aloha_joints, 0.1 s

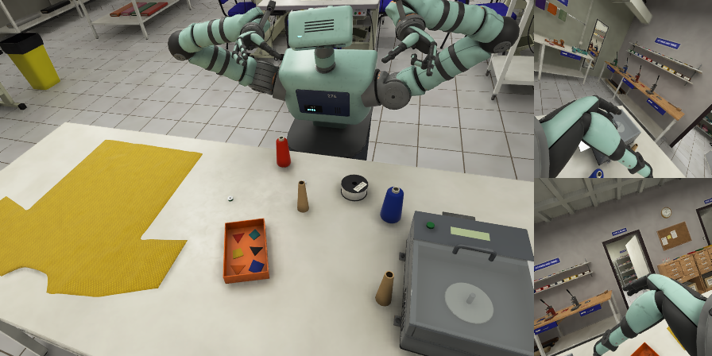R joints 149 83 -70 130 -143 86 -59, 483 -79 1240, 59 76 -27, 80 -54 26, 81, tips 13 -10 103, 18 89 104, 3 90 105. L joints 29 127 52 124 -130 108 -59, 457 249 1220, 87 -38 -33, -37 -93 9, 61, tips 13 11 103, 13 -89 104, 5 -37 63. Torso joints 92. Camera 1198 223 1563, -67 -31 -68, -33 94 -11
[0.498, 2.211, 0.905, 2.157, -2.267, 1.890, -1.033, 0.75, 0.013, 0.011, 0.103, 0.013, -0.089, 0.104, 0.005, -0.037, 0.063, 2.600, 1.443, -1.221, 2.273, -2.504, 1.499, -1.029, 1.00, 0.013, -0.010, 0.103, 0.018, 0.089, 0.104, 0.003, 0.090, 0.105, 0.092]

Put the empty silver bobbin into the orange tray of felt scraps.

[0.558, 2.172, 0.820, 2.170, -2.270, 1.870, -1.057, 0.75, 0.013, 0.010, 0.103, 0.014, -0.089, 0.104, 0.005, -0.036, 0.063, 2.597, 1.443, -1.222, 2.275, -2.506, 1.498, -1.026, 1.00, 0.013, -0.010, 0.103, 0.018, 0.089, 0.104, 0.003, 0.090, 0.105, 0.092]
